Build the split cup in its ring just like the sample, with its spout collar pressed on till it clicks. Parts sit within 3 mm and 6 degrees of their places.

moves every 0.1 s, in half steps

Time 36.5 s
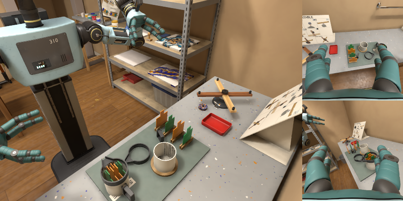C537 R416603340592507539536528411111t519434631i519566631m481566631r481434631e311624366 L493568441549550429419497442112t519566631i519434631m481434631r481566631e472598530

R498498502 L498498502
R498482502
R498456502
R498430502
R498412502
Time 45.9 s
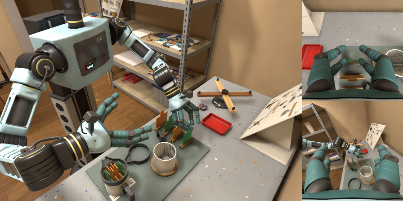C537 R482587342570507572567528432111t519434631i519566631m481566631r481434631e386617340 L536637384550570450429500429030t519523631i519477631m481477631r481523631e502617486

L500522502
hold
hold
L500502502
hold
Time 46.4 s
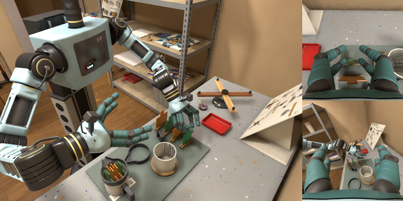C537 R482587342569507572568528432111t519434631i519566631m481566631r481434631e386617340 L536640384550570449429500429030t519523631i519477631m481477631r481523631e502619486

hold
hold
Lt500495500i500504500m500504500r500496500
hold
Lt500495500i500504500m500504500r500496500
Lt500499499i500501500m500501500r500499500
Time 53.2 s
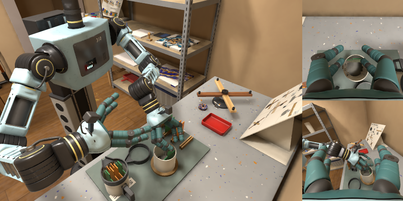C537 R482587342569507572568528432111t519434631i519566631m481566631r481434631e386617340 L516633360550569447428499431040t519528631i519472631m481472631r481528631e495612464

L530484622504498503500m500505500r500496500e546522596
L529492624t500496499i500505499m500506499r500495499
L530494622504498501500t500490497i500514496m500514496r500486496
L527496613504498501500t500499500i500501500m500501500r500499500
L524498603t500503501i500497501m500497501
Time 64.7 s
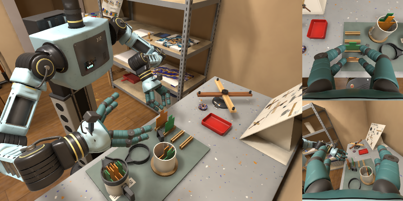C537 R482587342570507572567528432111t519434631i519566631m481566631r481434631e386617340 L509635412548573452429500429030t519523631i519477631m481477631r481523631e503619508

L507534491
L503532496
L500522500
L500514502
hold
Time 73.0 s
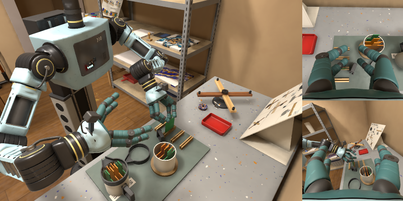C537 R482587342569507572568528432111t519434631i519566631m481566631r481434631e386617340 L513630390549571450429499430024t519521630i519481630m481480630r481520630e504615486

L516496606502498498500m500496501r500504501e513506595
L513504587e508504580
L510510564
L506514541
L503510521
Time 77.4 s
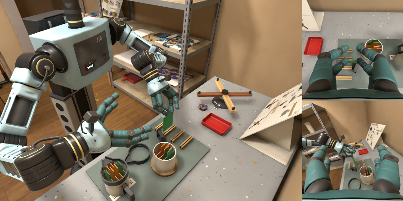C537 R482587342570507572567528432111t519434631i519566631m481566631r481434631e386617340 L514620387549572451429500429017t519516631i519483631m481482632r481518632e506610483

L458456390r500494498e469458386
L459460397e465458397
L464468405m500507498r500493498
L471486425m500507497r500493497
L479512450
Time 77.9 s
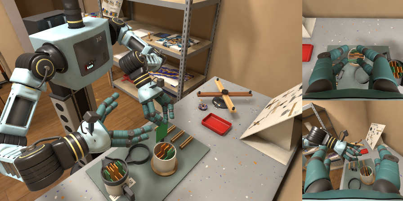C537 R482587342570507572568528432111t519434631i519566631m481566631r481434631e386617340 L507614366549572451430500429017t519516631i519483631m481482632r481518632e499602462

L490526474m500508497
L495524491r500492497
L498514500498502500500
hold
L499502504m500509498
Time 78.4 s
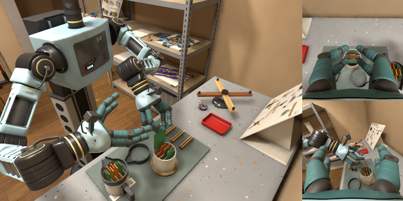C537 R482587342569507572568528432111t519434631i519566631m481566631r481434631e386617340 L506617363549572451429500430017t519516631i519483631m481482631r481518631e497603460

Lm500509497r500491497
hold
L500500502m500510497
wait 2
Lm500510497r500490497
Lm500511497
L499502504498498498500
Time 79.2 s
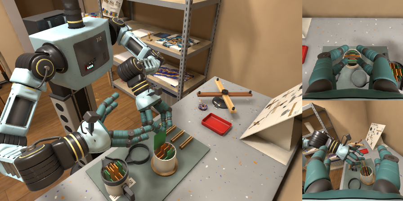C537 R482587342569507572568528432111t519434631i519566631m481566631r481434631e386617340 L506618363549572450429500430017t519516631i519483631m481482631r481518631e497604460

L497508504m500511496r500489497
L497512504m500511496
L499514504
L499514504m500511496r500488497
L499514504
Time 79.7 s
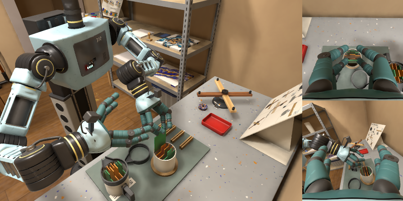C537 R482587342569507572568528432111t519434631i519566631m481566631r481434631e386617340 L506620363550571450429500429017t519516631i519483631m481483631r481518632e497605461

L497514504m500512496r500488496
Lr500487496
hold
L500500502r500487495
hold
Lr500486495
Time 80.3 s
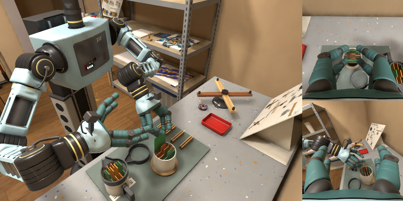C537 R482587342569507572568528432111t519434631i519566631m481566631r481434631e386617340 L506622363550571450429500429017t519516631i519483631m481482631r481518632e497606461

Lm500513495
L499504504r500486495
L499518504
L499534504r500486494e499510506
L499550504m500514495e498514510
L499558504
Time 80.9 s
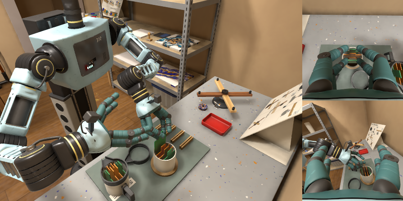C537 R482587342569507572568528432111t519434631i519566631m481566631r481434631e386617340 L506627363550571450429500429017t519516631i519483631m481482631r481517631e497607462

L499560504r500486494
L497556504500502500500
L497548504m500515494r500485494
L497540504t500510500i500491500m500505496r500495496
L499528504t500513500i500488500m500500496r500500497
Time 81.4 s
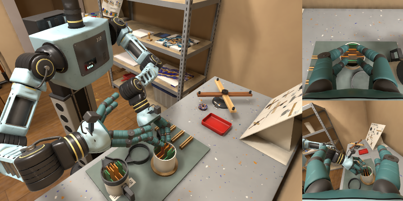C537 R482587342569507572568528432111t519434631i519566631m481566631r481434631e386617340 L506638363550571450429500430020t519518631i519482632m481482631r481518631e495612464

Lm500498497r500502497
L500506502m500497498r500504498
Lm500495500r500505500
Lm500493502r500507502
Lm500493503r500507503
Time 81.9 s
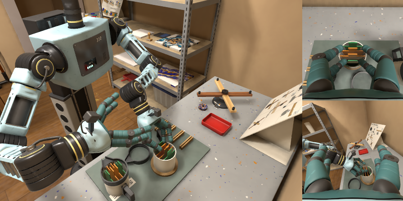C537 R482587342569507572568528432111t519434631i519566631m481566631r481434631e386617340 L506640363550571450429500430042t519529631i519471631m481478628r481522628e495613465

Lm500494502
Rt500503500i500497500m500497500r500503500 L497496504
R499508504495506503500t500512500i500488500m500488500r500512500 L499480504
R499520506489514508500t500512500 L501458506r500501500
R500534512483524516500t500511500i500489500m500489500r500511500 L512438524e523478510
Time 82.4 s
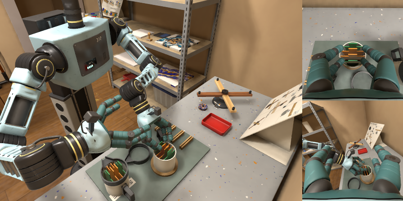C537 R483589342571509569565528429096t519444631i519557632m481557632r481443632e385617341 L506637363550571450429500430042t519529631i519471631m481471631r481528631e495612464

R503542519479530521500t500511499i500490499m500490499r500510499 L525428548502500502500e536478528
R508546530478534525500t500511500i500489500m500489500r500511500 L541430577e547484552
R512544538478536527500t500511500i500489500m500489500r500511500 L554442597503500505500e549492572
R516540543479536531500t500512500i500488500m500488500r500512500 L562452611e549494587
R517538545479536531500t500512500i500489500m500489500r500511500 L567458616506500503500
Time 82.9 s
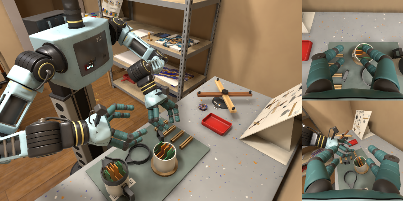C537 R485598347582532549542525413065t519460631i519542631m481542631r481458631e374614342 L514625377548572450429499430042t519529631i519471631m481471631r481529631e504609475

R517536547481536531500t500512500i500489500m500489500r500511500 L567460618506500503500
R517536547483536532500t500512500i500488500m500488500r500512500 L567460618506498503500
R519534547487536532500t500505500i500488500m500488500r500512500 L565460617506498503500e527486599
R521534548489536533500t500505500i500493500m500493500r500507500 L565462615e521482598
R524532542491534531500t500504500i500494500m500494500r500506500e537374447 L555466602504500503500e515482587
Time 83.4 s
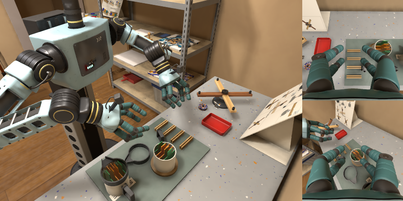C537 R489607355580555523513521403035t519474631i519526631m481526631r481474631e372598335 L527617400547575453429500430042t519529631i519471631m481471631r481529631e510608495

R520530527492530527500t500504499i500496499m500496499r500504499e553432462 L546474582504500503500e509486570
R520526517494528523500t500510497i500484495m500484495r500516495e570510481 L536478566
R517526521496528526500t500505499i500492498m500492498r500508498 L531480558504498503500
R516530537497530530500t500498501i500501501m500501501r500499501 L528480553
R515534549499534534500 L521484544
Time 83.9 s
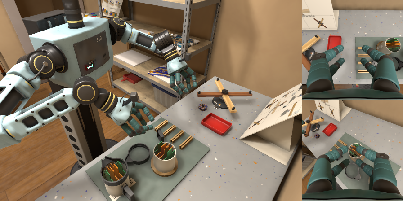C537 R493613360571570505489518402018t519482630i519516629m481516629r481484629e386598330 L535612414545576454429500430042t519529631i519471631m481471631r481529631e511605508

R511536556498536536500t500496501 L514490528
R512536554500536536500
R514536551503536535500 L501498506500500500500
R517536547505536535500e622522535
R519536546507536535500e611500529
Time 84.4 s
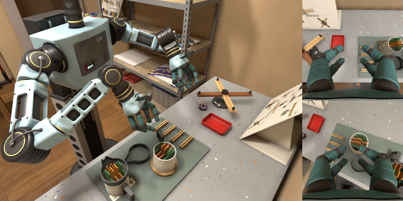C537 R496622370551585491461513409027t519478631i519521631m481521631r481479631e412609336 L537611418545577454429500429042t519529631i519471631m481471631r481529631e511604511

R519536546511536536500e600482524
R521538544513538534500e586472520
R520538542515538533500e576468520
R520538542517538531500e568466519
R520538542518536529500e562466520
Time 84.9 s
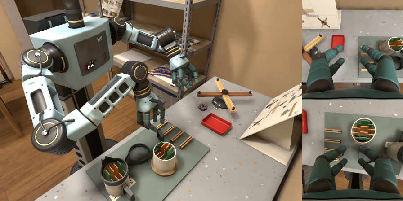C537 R500630378526596488436508423027t519478631i519521631m481521631r481479631e430604340 L537611418545577454429500429042t519529631i519471631m481471631r481529631e511604511

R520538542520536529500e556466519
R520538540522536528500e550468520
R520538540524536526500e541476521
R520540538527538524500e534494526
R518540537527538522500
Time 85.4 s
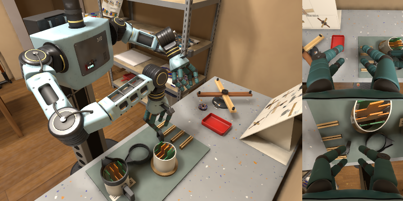C537 R504638387504600499418503443027t519478631i519521631m481521631r481479631e440598345 L537611418545577454429500429042t519529631i519471631m481471631r481529631e511604511

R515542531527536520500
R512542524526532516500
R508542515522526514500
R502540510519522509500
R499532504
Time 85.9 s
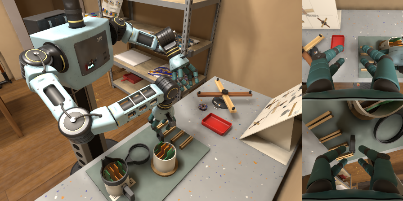C537 R506647392493598517407500462027t519478631i519521631m481521631r481479631e442603349 L537611418545577454429500430042t519529631i519471631m481471631r481529631e511604511

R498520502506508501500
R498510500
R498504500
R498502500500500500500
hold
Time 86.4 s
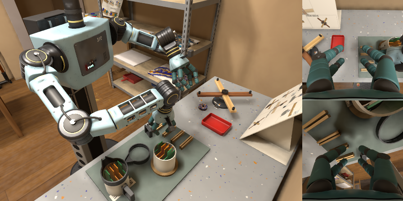C537 R506650392493598519406500466027t519478631i519522631m481521631r481479631e441604349 L537611418545577454429500430042t519529631i519471631m481471631r481529631e511604511

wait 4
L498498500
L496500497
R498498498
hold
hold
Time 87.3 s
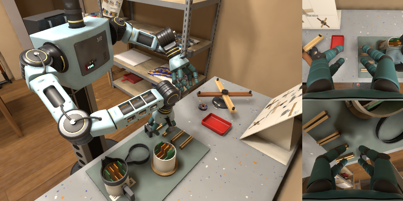C537 R506650392493598519406500466027t519478631i519522631m481521631r481479631e441604349 L536611418545577454429500430042t519529631i519471631m481471631r481529631e511605510

hold
R493500503
R478498513500494500500
R460494524500488500500
R444492534500484500500
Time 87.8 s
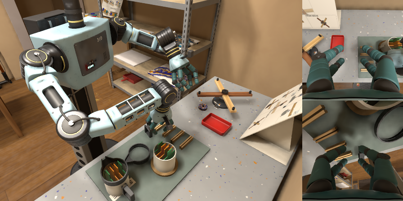C537 R503649394492598519407500462027t519478631i519521631m481521631r481479631e440605348 L536611417545577454429500430042t519529631i519471631m481471631r481529631e511605510

R438492537500482500500 L498498502
R442496533500484500500
R451500529502486502500
R469504517502490502500
R482504509
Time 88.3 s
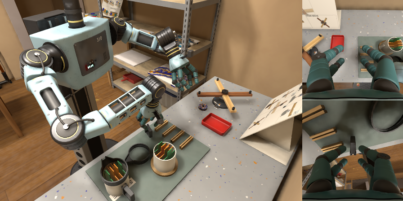C537 R493649399490598518412500453027t519478631i519522631m481521631r481479631e436606346 L536611418545577454429500430042t519529631i519471631m481471631r481529631e511605510

R493504503
hold
hold
hold
R498512502
R498524502498500498500
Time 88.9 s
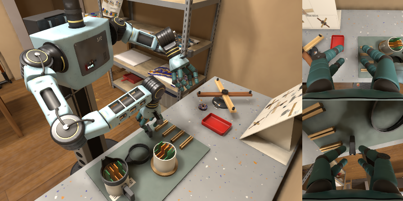C537 R493650400490598519412500453027t519478631i519522631m481521631r481479631e436607346 L536611418545577454429500430042t519529631i519471631m481471631r481529631e511605510

R498534502
R496536501
R496534501
R498528502
R498520502
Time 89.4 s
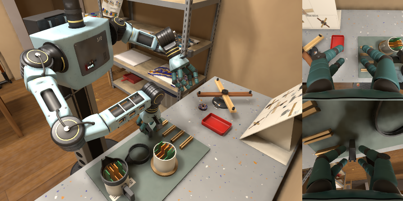C537 R493657400491598518412500453027t519478631i519521631m481521631r481479631e435609347 L536611418545577454429500430042t519529631i519471631m481471631r481529631e511605510

hold
hold
hold
R498500500t500505500i500494500m500494500r500506500
hold
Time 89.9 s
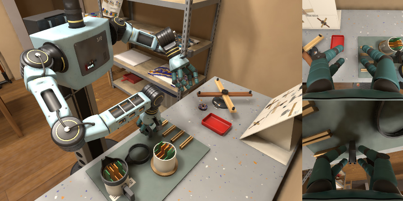C537 R493658400491598518412500453022t519480631i519519631m481519631r481481631e435609347 L536611418545577454429500430042t519529631i519471631m481471631r481529631e511605510

Rt500505500i500494500m500494500r500506500
Rt500501499i500498499m500498499r500502499
Rt500506498i500490496m500489496r500511496
Rt500512495i500481491m500480491r500521491
Rt500518492i500473485m500470484r500530484
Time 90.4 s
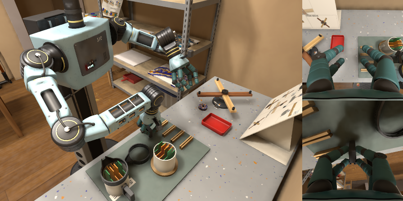C537 R493659400491598518412500453010t519486630i519513630m481516631r481484631e435609347 L536611418545577454429500430042t519529631i519471631m481471631r481529631e511605510

Rt500519490i500471482m500467480r500533480
Rt500518491i500472484m500468482r500532481
Rt500517492i500473484m500469482
Ri500472483m500468481r500532481
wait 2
R503484496500498500500
R507472493500494500500
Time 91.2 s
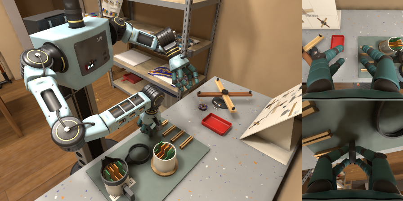C537 R493658400491598518412500452009t519486629i519512629m481515630r481485631e435609347 L536611418545577454429500430042t519529631i519471631m481471631r481529631e511605510

R514468488500482500500
R517472484500470500500
R521478481500458500500
R523482479500454500500
R523484479500450500500
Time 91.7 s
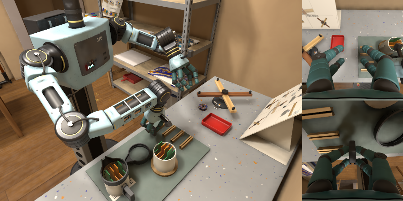C537 R497653396486598515426500433009t519486629i519512629m481515630r481485631e439605348 L536611418545577454429500430042t519529631i519471631m481471631r481529631e511605510

R526484478500450500500
R526484478500450500500
R526484478500450498500
R526484478498450498500
R524486477498450498500
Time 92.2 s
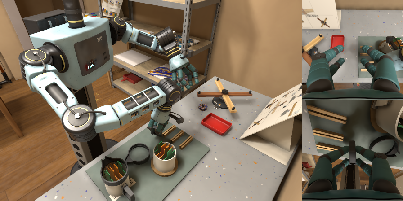C537 R503650391482598510454500411009t519486629i519512629m481515630r481485631e444601350 L536611418545577454429500430042t519529631i519471631m481471631r481529631e511605510

R526484478498450500500
R526486478500450500500
R526484478500450500500
R524486477500450498500
R524484477500450498500 L498498500
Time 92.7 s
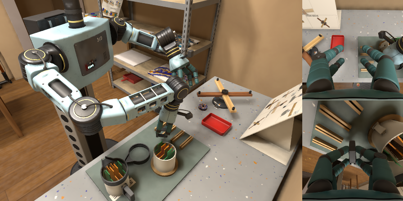C537 R508647387480598503487500401009t519486629i519512629m481515630r481485631e449596353 L536611418545577454429500429042t519529631i519471631m481471631r481529631e511605510

R524484477500450498500
R524484477500450500500
R524484477498450500500
R524484477498450500500
R523484479498450498500
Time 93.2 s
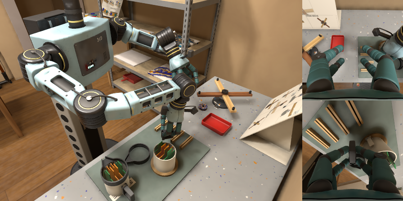C537 R514644382480598496523500403009t519486629i519512629m481515630r481485631e453592356 L537611418545577454429500430042t519529631i519471631m481471631r481529631e511604510

R524484477500450498500
R524484477500450498500
R524484477500452500500
R524486477500452500500
R523488479500454500500
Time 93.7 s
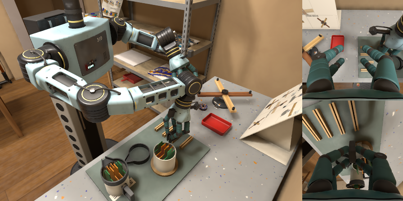C537 R519641377482598489554501416009t519486629i519512629m481515630r481485631e455588359 L537611418545577454429500430042t519529631i519471631m481471631r481529631e511604510

R521490481500458500500
R517496482498468498500
R512502486498476498500
R507504491
R503506496500492500500
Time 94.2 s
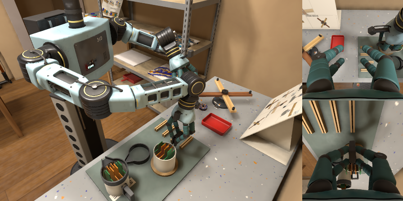C537 R523641374485598486570500428009t519486629i519512629m481515630r481485631e457586360 L537611418545577454429500430042t519529631i519471631m481471631r481529631e511604510

hold
R498502500
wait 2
R496500499
R494502497i500472484m500467480r500533480
R491504495
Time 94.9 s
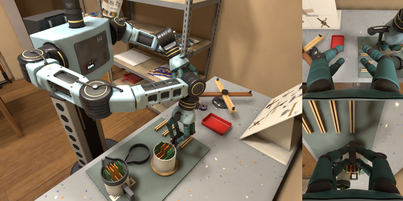C537 R523642374485598486570500429009t519486629i519512629m481515630r481485631e457586361 L537611418545577454429500430042t519529631i519471631m481471631r481529631e511604510

R489506492
R487506492
R491508495
R494510497
R496512499
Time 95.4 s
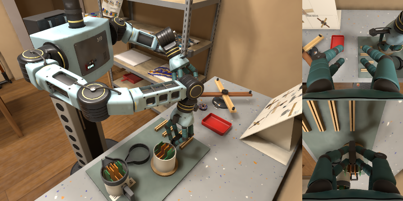C537 R521644373485598486570500429009t519486629i519512629m481515630r481485631e456587359 L536611418545577454429500430042t519529631i519471631m481471631r481529631e511604510

R496512499
hold
hold
hold
hold
R498512502
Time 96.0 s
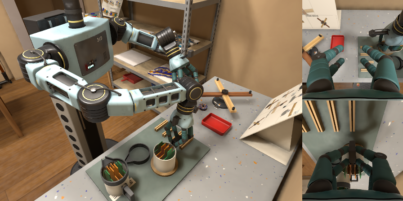C537 R521645372485598486570500429009t519486629i519512629m481515630r481485631e455588359 L537611418545577454429500430042t519529631i519471631m481471631r481529631e511604510

R498524502
R498536502498502500500
R498538502
R498536502
R498532502t500513495i500478489m500474486r500526486
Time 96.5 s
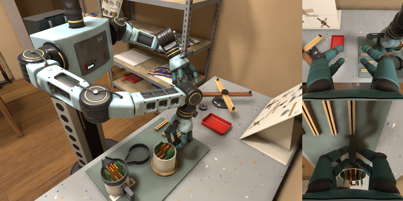C537 R521652373485598485570500428009t519486629i519512629m481515630r481485631e456591360 L537611418545577454429500430042t519529631i519471631m481471631r481529631e511604510

R498524502t500504498i500492497m500491496r500509496
R498516500t500499500i500501500m500501500r500499500
Rt500497500i500503500m500503500r500497500
Rt500496500i500505500m500505500r500496500
Rt500491501i500511501m500509500r500492500
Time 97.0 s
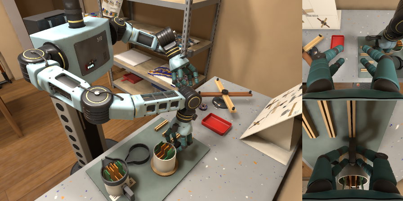C537 R521655373485598485570500428016t519483629i519515630m481518631r481481631e456592361 L536611418545577454429500430042t519529631i519471631m481471631r481529631e511604510

hold
Rm500505500
hold
R496484501
R498458502
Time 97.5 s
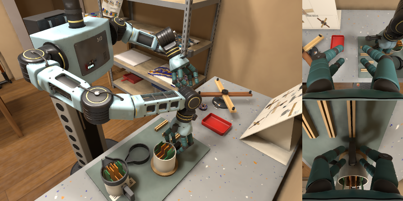C537 R521655373485598485570500428033t519475630i519525631m481526631r481475631e456592361 L537611418545577454429500430042t519529631i519471631m481471631r481529631e511604510

R496424499502504498500
R492396499505508495500e490468474
R472388498507514493500t500487500i500513500m500512500r500488500
R446392498507516491500t500475500i500525500m500524500r500476500e456468434
R415416497507518491500t500471500i500529500m500529500r500471500e438456417
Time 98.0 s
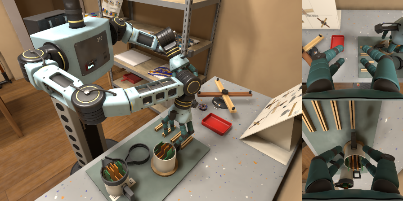C537 R518637373488599489565499424055t519464631i519535631m481535631r481465631e452586353 L537611418545577454429500430042t519529631i519471631m481471631r481529631e511605510

R387446495507518491500t500480500e417464408
R371478496509520493500e399484409
R363502497509520493500e389502418
R369528496509520493500
R383554496509518495500
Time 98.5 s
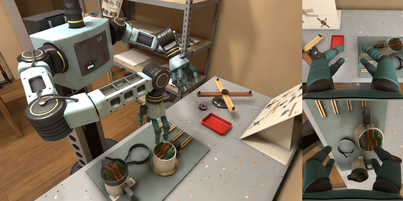C537 R498631372495600494556498417095t519444631i519555631m481556631r481444631e432583335 L536611417545577454429500430042t519529631i519471631m481471631r481529631e511605510

R411576498509518495500
R443590501507516495500
R469588501505514495500
R486578502505510495500
R494560501
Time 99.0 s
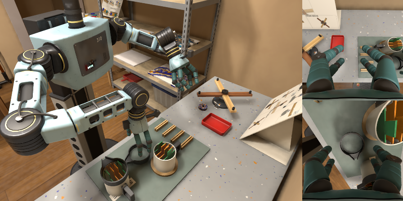C537 R483648371499600499546500411095t519444631i519556631m481556631r481444631e419589331 L536611417545577454429500430042t519529631i519471631m481471631r481529631e511605510

R496536501
R498518502
hold
hold
hold
